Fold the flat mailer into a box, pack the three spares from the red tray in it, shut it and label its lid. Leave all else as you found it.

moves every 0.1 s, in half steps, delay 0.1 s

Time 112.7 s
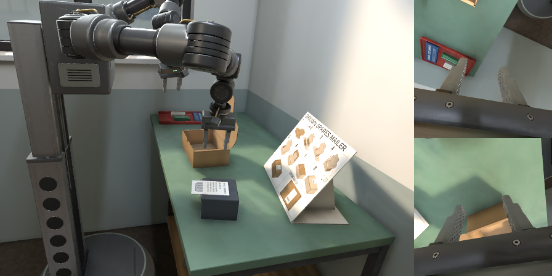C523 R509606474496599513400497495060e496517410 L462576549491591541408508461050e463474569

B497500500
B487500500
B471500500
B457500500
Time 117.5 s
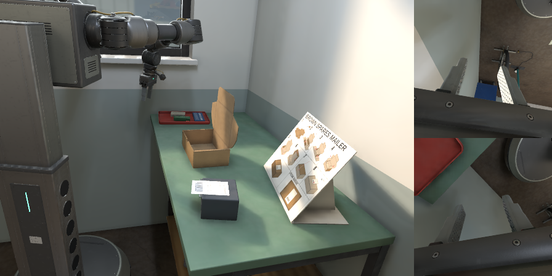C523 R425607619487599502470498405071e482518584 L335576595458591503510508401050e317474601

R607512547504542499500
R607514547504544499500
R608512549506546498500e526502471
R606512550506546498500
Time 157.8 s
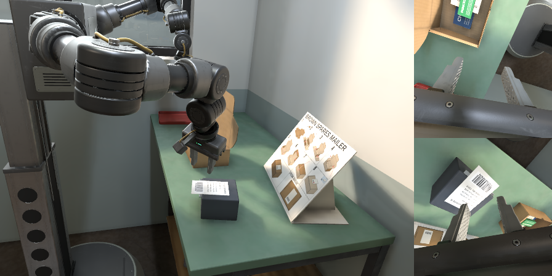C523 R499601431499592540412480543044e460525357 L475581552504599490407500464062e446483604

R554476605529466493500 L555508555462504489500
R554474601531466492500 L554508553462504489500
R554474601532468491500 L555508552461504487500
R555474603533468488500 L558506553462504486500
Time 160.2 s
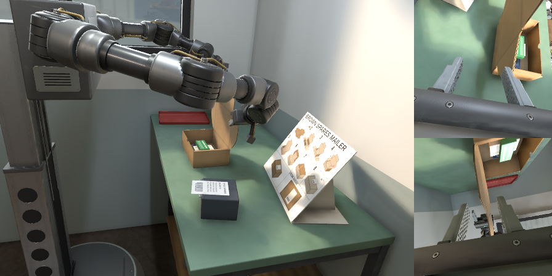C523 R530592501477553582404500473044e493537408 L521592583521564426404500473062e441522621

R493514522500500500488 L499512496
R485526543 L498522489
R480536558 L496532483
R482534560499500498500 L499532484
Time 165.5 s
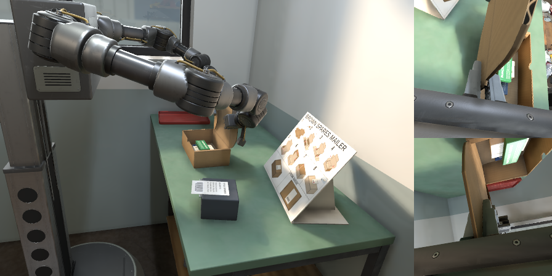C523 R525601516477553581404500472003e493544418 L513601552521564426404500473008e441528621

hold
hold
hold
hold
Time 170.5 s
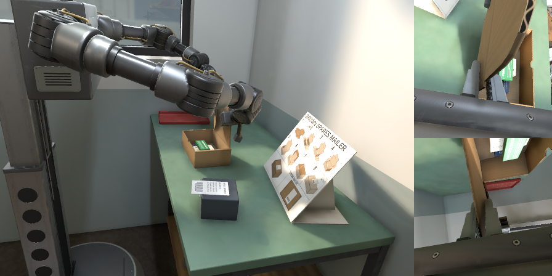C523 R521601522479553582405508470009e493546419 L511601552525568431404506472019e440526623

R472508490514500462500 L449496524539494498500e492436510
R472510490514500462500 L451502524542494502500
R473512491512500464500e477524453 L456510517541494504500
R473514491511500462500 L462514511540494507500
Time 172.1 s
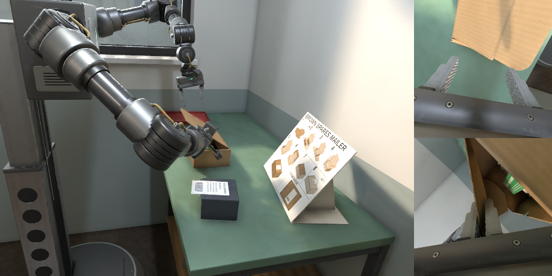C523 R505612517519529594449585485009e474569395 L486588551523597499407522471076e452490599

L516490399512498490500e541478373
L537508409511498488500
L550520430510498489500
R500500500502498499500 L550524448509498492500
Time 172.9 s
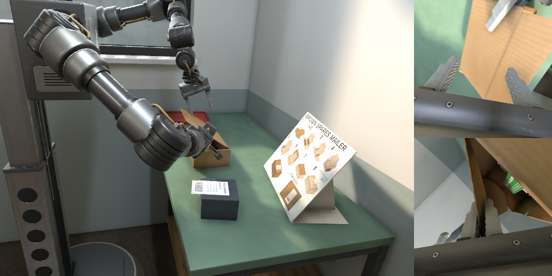C523 R505612517518528594449585484009e474569395 L496590527533594510410534473076e461491569

hold
hold
hold
R498498501
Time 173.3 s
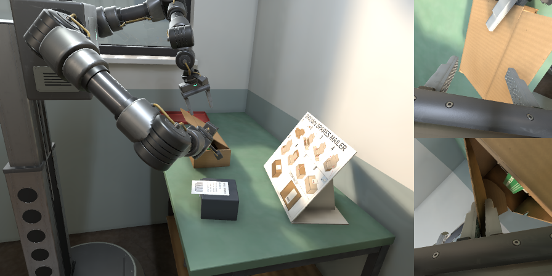C523 R505612517518528594449585484009e474569395 L496590527533594510410534473076e461491570

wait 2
R498498501 L488504496500506500500
L477512491500510500500
L472520490500508500500
L471526492
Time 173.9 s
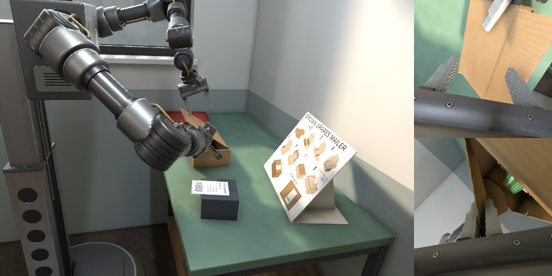C523 R505611517518529594449585484009e474569395 L493591526533594508409534476076e461492569

L474534493
L478538495
L483542496
R504494502 L489546498
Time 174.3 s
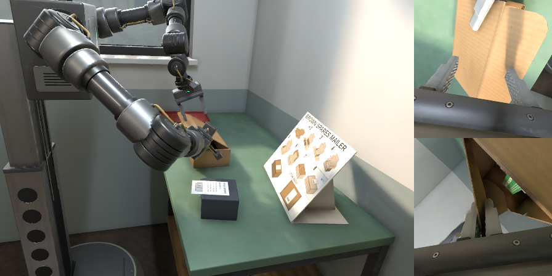C523 R504612517518529594450585484009e474569395 L490596525534594508409535477075e462496568

L500550500
L507550503
L515546505
L520542506
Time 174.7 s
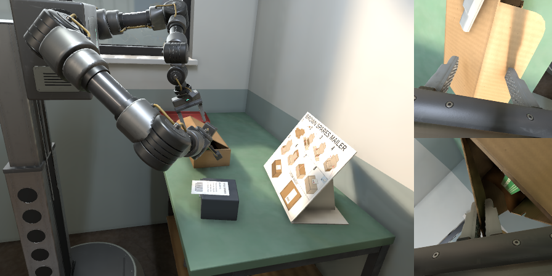C523 R504612517518529594450585483009e474569395 L490605525533594508409534477075e464503567

L526534507
L527526509
L526518507
L522512507
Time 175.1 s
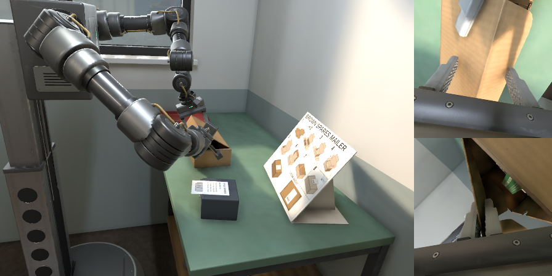C523 R505612517518529594450585484008e474569395 L494611526533594508409534477076e465508568

L515504505
hold
hold
hold
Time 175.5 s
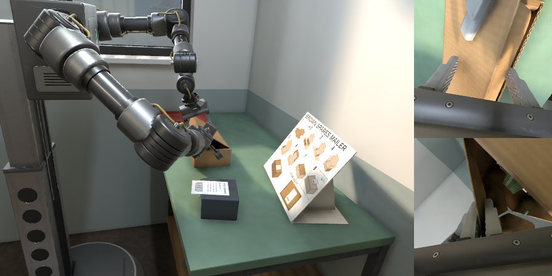C523 R505611517519529594449585484008e474569395 L497613526533594508409533477076e465510568

R494504499503500493500 L503510505
R492510498505500485500 L505518508501502497500e501506497
R489516498506500480500e488516500 L503520508e502510496
R489516498506498480500e488516500 L501514504501500494500
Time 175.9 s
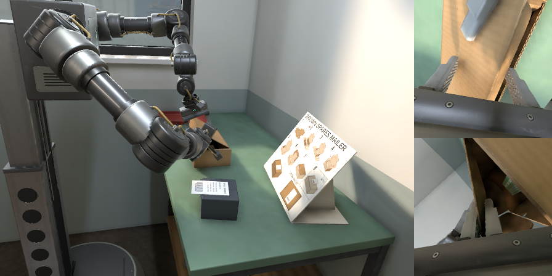C523 R504612517521526594455588486009e473570395 L497615527533594507409534478076e465511568

R490518495504498481500 L498508501502500492500
R490520495504498481500 L497504499502500489500
R491518497505498482500 L496500498502500489500
R491518497505498485500 L496498498502500489500
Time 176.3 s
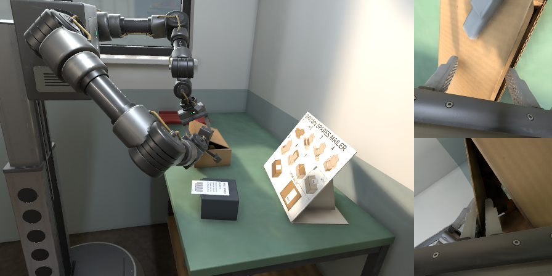C523 R504615517524519595467594489009e471574396 L496617527538592508410539478076e465512567

R492512498502498492500 L499496498503500493500
R492508498
hold
hold
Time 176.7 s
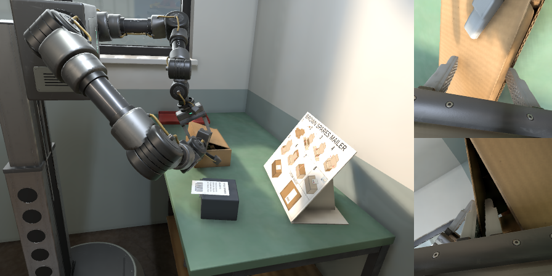C523 R503616517525517595472595490009e470576396 L496617527541591510412542479076e465512566

L490498499501500497484
L476498496
L467498493500502500500
R494504499502498499511 L468498492500502500500
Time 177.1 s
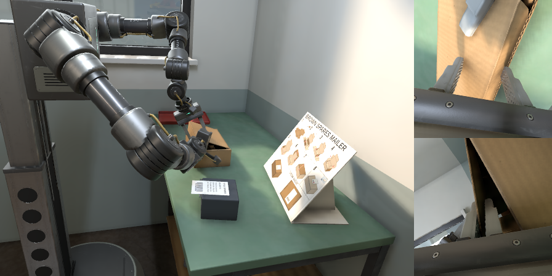C523 R503616517525517595472595490009e470576396 L493617526542590510412543479060e465513565

R499502498501500497500 L478498495500502500500
R499502498
hold
R499500496
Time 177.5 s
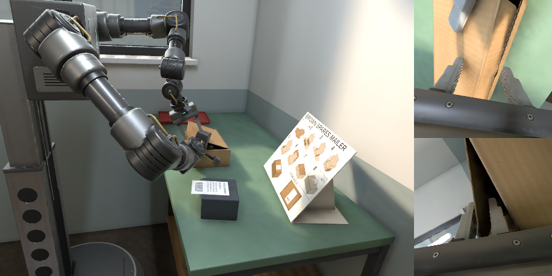C523 R502617517525517595473596490020e469576396 L489616526542590509412543480060e465512564

R492494469
R484486439
R479472416499502503500
R478458412497506507524 L499502498499500503500
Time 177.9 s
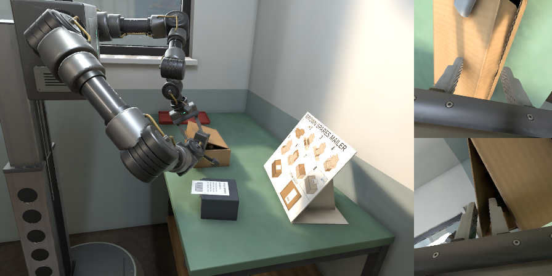C523 R501615509525517595473596490020e468574391 L489616526542590509412543480060e465512564

R483446418492514513500 L496508498498500511500
R488444427487520520500e483434425 L492514498495500522500
R493466419485524521500 L490518499494500530500
R492498403487524520500 L491520501491500534500
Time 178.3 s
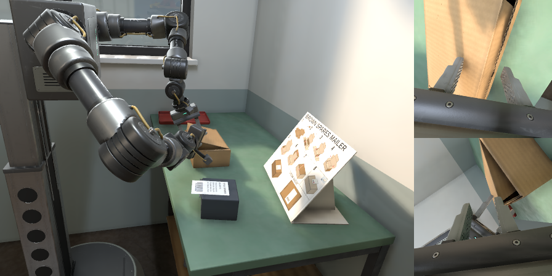C523 R497605492533526591462591487043e463564374 L488618525533594507408534479060e465513566

R490520392489524519500 L493520500491500534500
R490520389489524519500 L496518501493500533500
R490522389488524518500 L499516498494500528500
R490522392489526517500 L499512498495500518500
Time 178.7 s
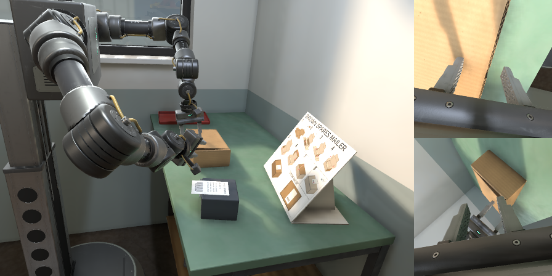C523 R495608468544541580446583488044e451552357 L487622525508600502403508478060e465516570

R489522391489526517500 L499508498497500509500
R489520388489526517500 L500498500
R489520391491526515500 L500472500
R489520395493526514500 L502444506500500500490
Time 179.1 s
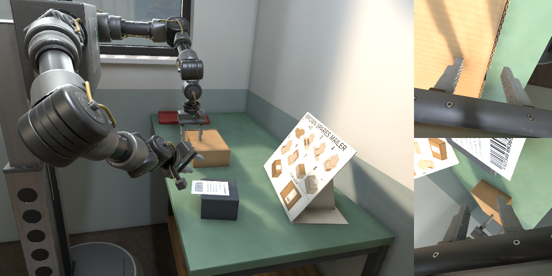C523 R493612448551550569436577492044e443544350 L487622525504600500402504478060e465517570

R489518407493524512500 L506434532
R492514422492522510500 L511442562
R494508454 L516464587499500503500
L518484598
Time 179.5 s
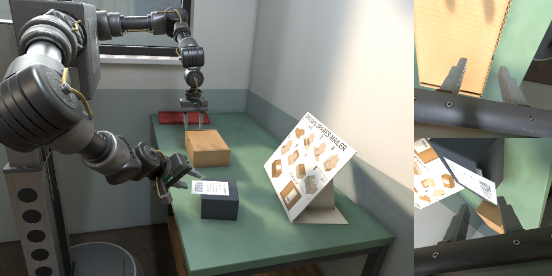C523 R492615430558558558430571499044e436535345 L488611532504600500402504478050e463508577

L522492603499500503500e479484566
L522494600499500503500e476484563
L521492598
L518492593499500503500
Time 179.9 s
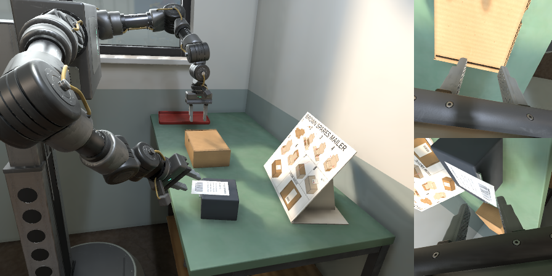C523 R491616430558558558429571499044e435534344 L493609553502600500402502478050e459505590

L516492583
L513496568501500502500
L508498542e491506520
hold
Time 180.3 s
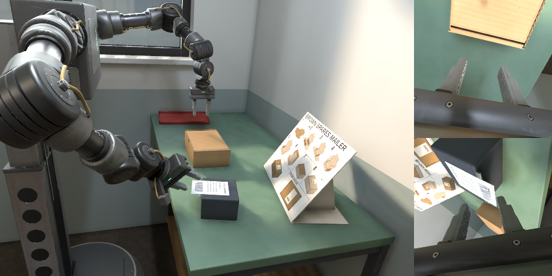C523 R491615430558558558430571499044e435534344 L496608569500600500402500478050e454504601

hold
hold
hold
R518518517
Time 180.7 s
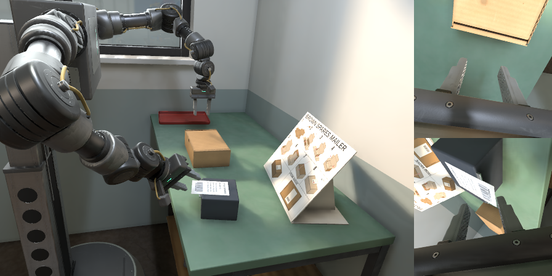C523 R491616430558558558430571499044e435534344 L496607569500600500402500478050e454504601

R532534531e536540522
R538540537
R533530529
R518506517
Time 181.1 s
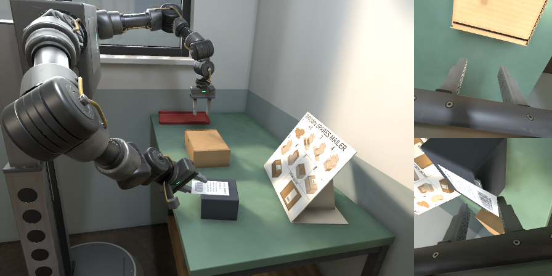C523 R497622435558558558430571499044e440541348 L496608569500600500402500478050e454504601

R504482507500500500490
R498476501
R496484501500500500470
R496492501
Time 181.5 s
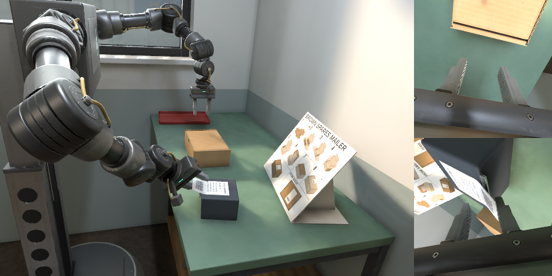C523 R498620437558558558430571499031e442541349 L496607569500600500402500478050e454504601

R496494501
hold
R497498499
hold
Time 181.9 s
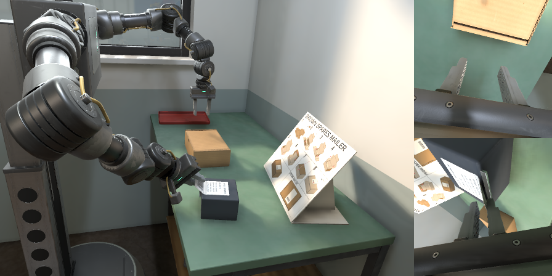C523 R498619437558558558430571499014e441540348 L496608569500600500402500478050e454504601

R497500499500500500486
hold
R500500500
hold
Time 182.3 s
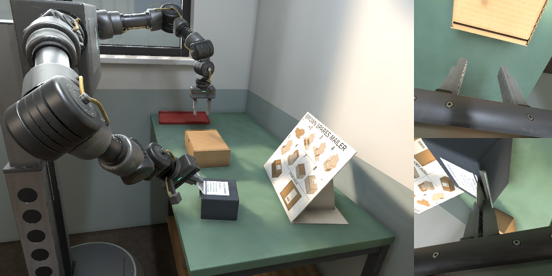C523 R497619437557558558429571499000e441540348 L496608569500600500402500478050e454504601

hold
hold
R513468501
R522434500
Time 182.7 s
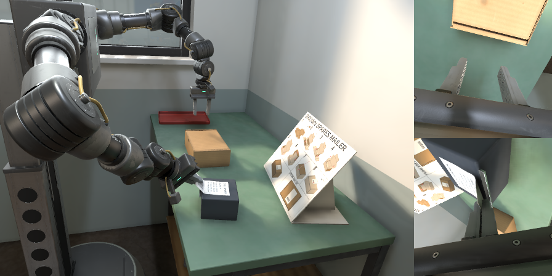C523 R497618437557558558429571499000e441540348 L496608569500600500402500478050e454504601

R525410503
R524406511
R516424540500498500500
R512446571500494500500
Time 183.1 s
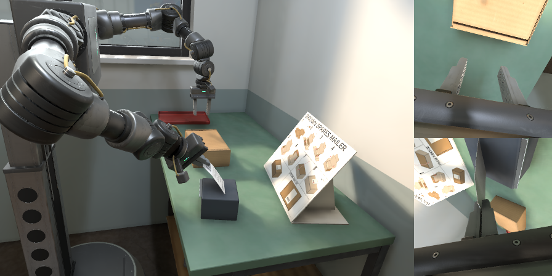C523 R503599439558558558430571499000e440532346 L496607569500600500402500478050e454504601

R506474594501492502500
R503490600500492500500
R501498604500492500500
R499498605500494500500e581542566
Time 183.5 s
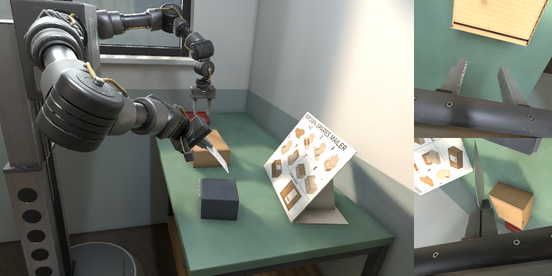C523 R503596456555558560430571496000e449538352 L496608569500600500402500478050e454504601

R498498606500494500500
R498500604498492501500
R498500604498492501500
R500498603500492500500
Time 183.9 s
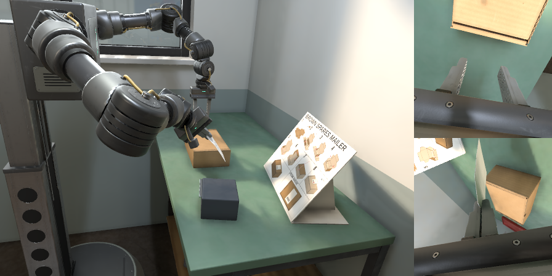C523 R503596480551558563430571492000e469548370 L496608569500600500402500478050e454504601

R498498604500492500500
R498500604500492500500
R498498604500494500500e556512597
R498500606500492500500e550508603
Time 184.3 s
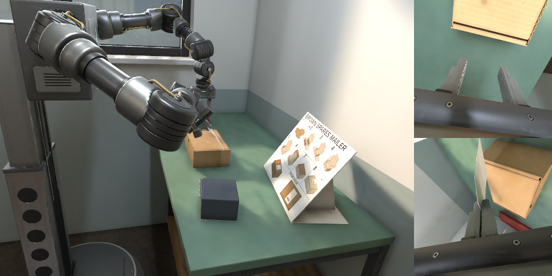C523 R503596501548558566430571488000e481552389 L496608569500600500402500478050e454504601

R499498605500492500500e543506603
R498500604500492500500e535508599
R499498594500494500500
R496498579500494500500
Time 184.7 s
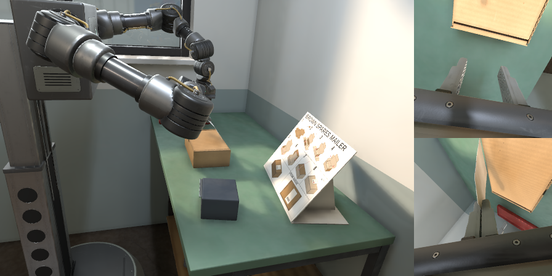C523 R503596519544558568431571485000e487553405 L496608569500600500402500478050e454504601

R497498547
R499498517
hold
hold
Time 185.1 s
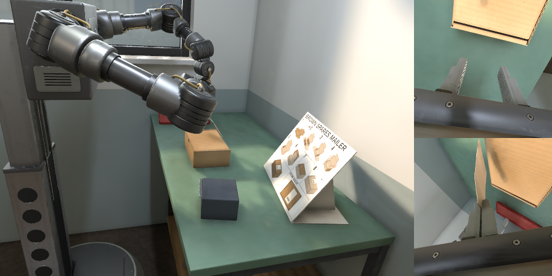C523 R503596528543558569431571483000e489554415 L496608569500600500402500478050e454504601

hold
hold
R502520496500502500500
R503538493
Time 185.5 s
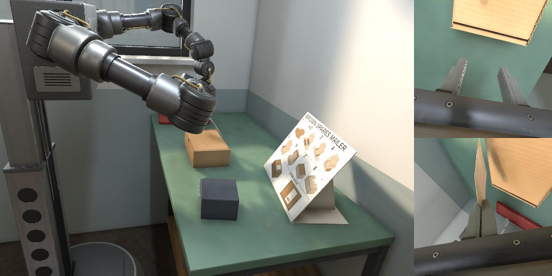C523 R503596528543558569431571484000e489555415 L496608569500600500402500478050e454504601

R493546490
R483538492
R474536493
R472534494
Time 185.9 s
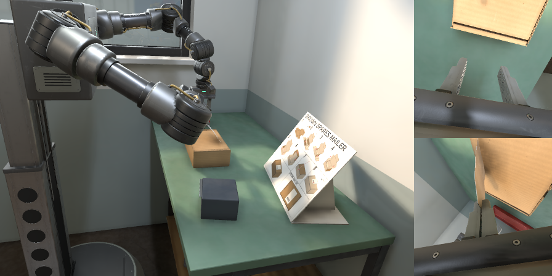C523 R501604526544558569431571484000e486560413 L496608569500600500402500478050e454504601

R473534496e483528492
R478534495e484526494
R482534495e485524495
R487534494
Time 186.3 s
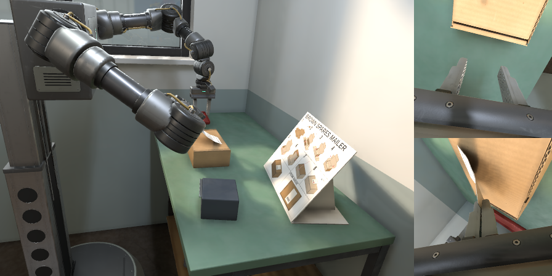C523 R496611525544558569431571484000e483566412 L496608569500600500402500478050e454504601

R489530498
R492526498
R493522500
R494518499500500500514
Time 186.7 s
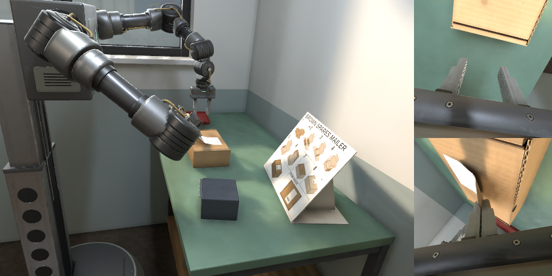C523 R494617525544558569431571484000e479571411 L496608569500600500402500478050e454504601

R496510501
R497504499
hold
hold
